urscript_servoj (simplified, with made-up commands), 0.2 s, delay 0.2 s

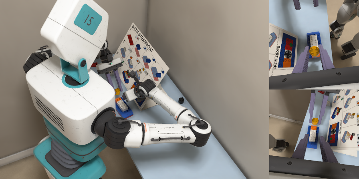R joints 77 41 -90 126 -112 52 13, 375 21 176, 16 59 -79, 97 -25 0, 37. L joints 36 44 -42 101 -91 85 -65, 402 129 106, -16 -58 -80, -97 26 1, 31. Torso joints 387. Base. Camera -416 -739 1433, 50 45 -74, 69 -72 2
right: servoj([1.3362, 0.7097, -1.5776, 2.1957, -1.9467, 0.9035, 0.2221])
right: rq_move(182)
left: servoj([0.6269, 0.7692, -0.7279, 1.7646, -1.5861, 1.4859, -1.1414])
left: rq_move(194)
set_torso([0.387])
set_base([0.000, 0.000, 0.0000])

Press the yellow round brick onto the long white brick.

left: servoj([0.6240, 0.7557, -0.7377, 1.7693, -1.5983, 1.4754, -1.1267])
left: rq_move(254)
